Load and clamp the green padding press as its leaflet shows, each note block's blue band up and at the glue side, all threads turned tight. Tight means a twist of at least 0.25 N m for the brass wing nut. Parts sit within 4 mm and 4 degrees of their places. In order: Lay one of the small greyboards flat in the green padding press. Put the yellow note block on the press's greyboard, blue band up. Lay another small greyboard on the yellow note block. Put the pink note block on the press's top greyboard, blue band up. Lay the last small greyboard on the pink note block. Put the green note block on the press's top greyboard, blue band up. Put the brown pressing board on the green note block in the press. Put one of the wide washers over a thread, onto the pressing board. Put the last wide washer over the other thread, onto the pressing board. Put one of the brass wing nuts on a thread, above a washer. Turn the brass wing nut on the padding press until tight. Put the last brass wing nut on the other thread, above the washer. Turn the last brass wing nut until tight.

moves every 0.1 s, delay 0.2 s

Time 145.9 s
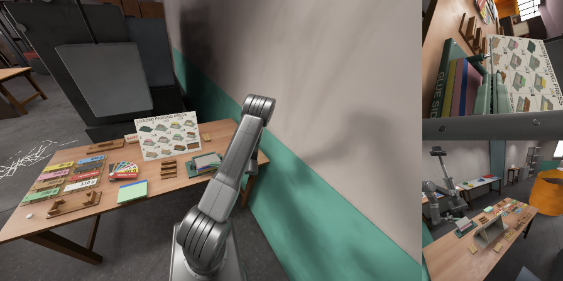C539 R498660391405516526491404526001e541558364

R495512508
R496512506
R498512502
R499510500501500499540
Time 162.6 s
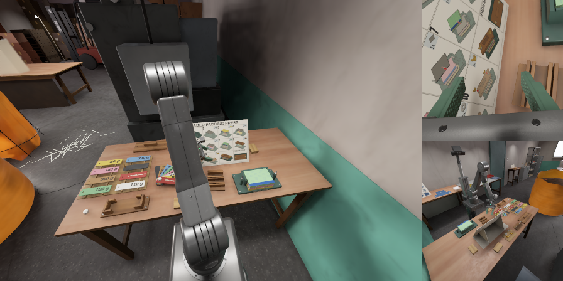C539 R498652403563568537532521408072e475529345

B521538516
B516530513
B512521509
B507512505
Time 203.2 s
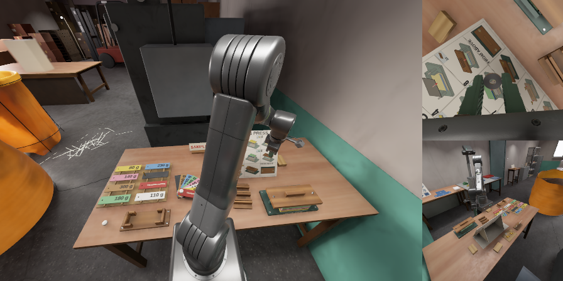C539 R578629376515597522441526423023e515514317

R500541450492519508500
R498540454492518508500
R498533464493514506500
R498523475495509504500
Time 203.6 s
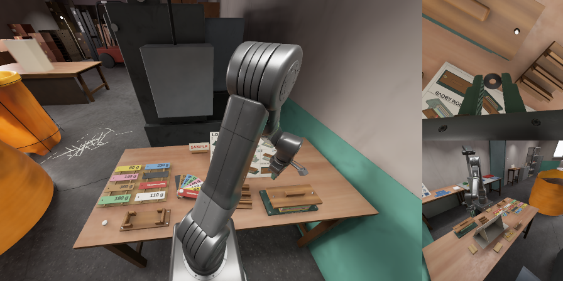C539 R579647354507599508419510443023e524517319

R498511486498504502500
hold
R499499500500500500500
hold
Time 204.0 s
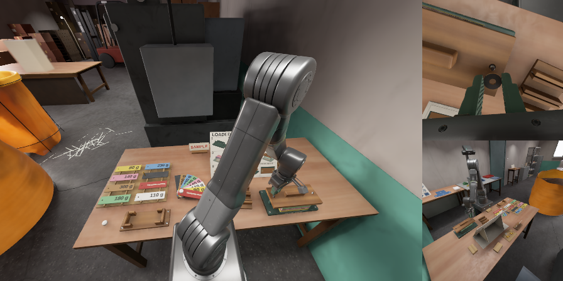C539 R578658342500600501411501455023e531521322

R499500500
R500506499
R500512498
R501514498
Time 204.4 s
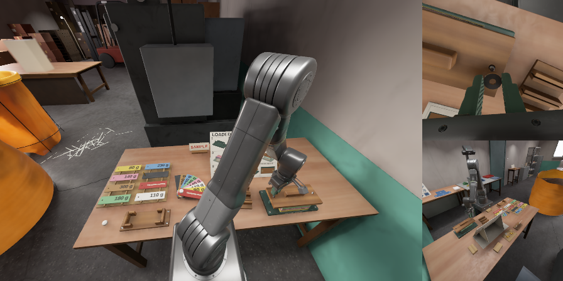C539 R578658342500600501411501455023e532521322

R500512498
R499509499
R499506499
R499505500
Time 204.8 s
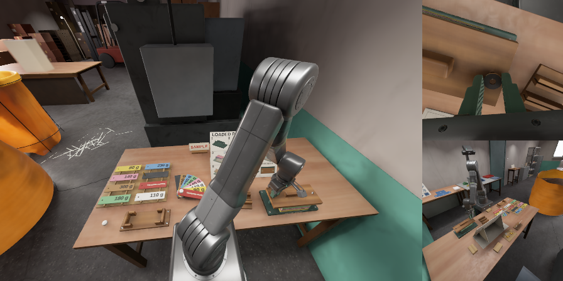C539 R579663342500600501411501455023e535524325

R499504500
R499502500
hold
R499500499
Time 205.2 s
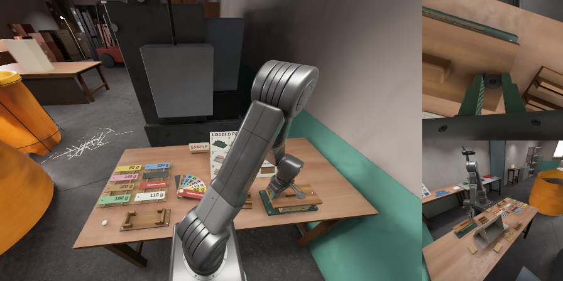C539 R579666342500600501411501455023e537525326

hold
hold
hold
R499501500
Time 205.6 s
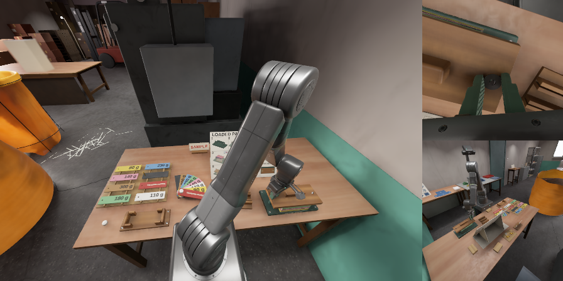C539 R579666342500600501411501455022e537526327

R499502500
R499502499
R499502499500500500510
hold
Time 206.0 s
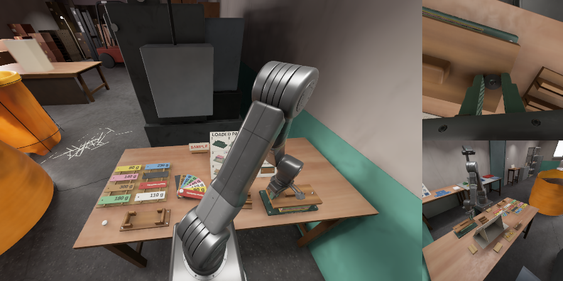C539 R578667342500600501411501455022e538526327

hold
hold
hold
R500500500
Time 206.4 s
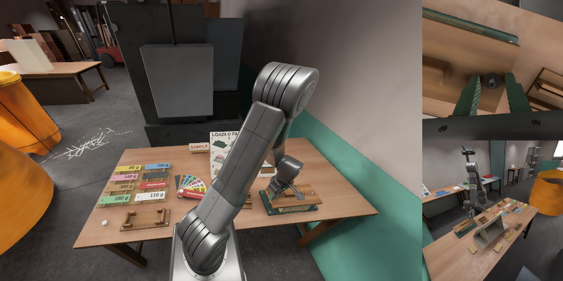C539 R578667341500600501411501455032e538526327

hold
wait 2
R499485501500501500500
R500471506
R503463522500503500500
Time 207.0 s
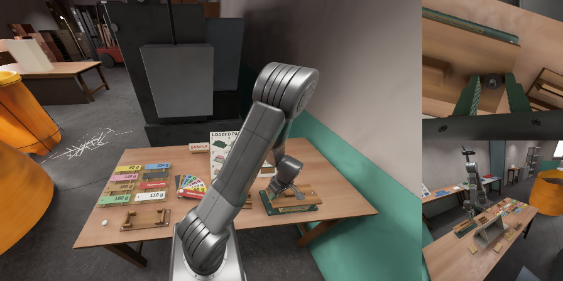C539 R579667342500600501411500455032e538526327

R507463538500506500500
R509463548499508500500
R508463551499509500500
R506464552500510501500
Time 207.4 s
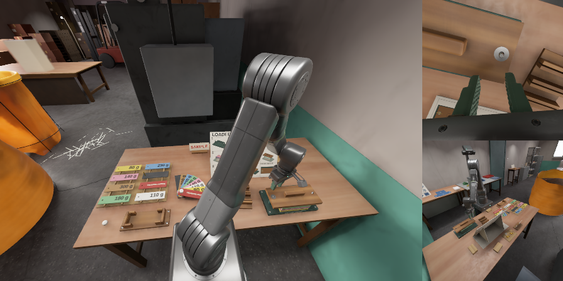C539 R581653351500600501408501460032e531521324

R505465552500511501500
R505466553500512500500
R504467553500512500500
R502469553500512500500
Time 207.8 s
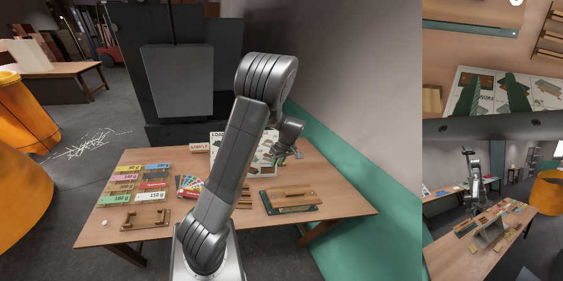C539 R585636376499600499403499476032e527523330

R501470554500513500500
R499471555500514500500
R498472556500515500500
R495475557499517501500
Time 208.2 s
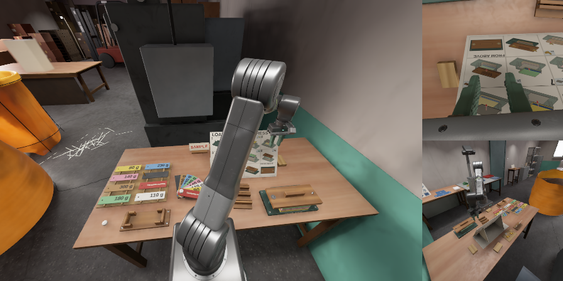C539 R586623399499600498400499495032e527528341

R492479558499518501500
R488484558500520500500
R482490558500523500500
R474502554499526500500
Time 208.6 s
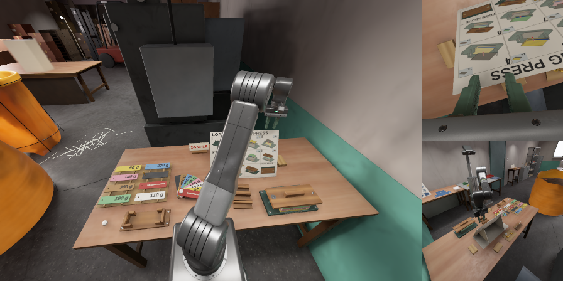C539 R585614421498600497402499518032e528537352

R468515548499527500500
R462527537500527500500
R458535525500526501500
R457542514500523501500
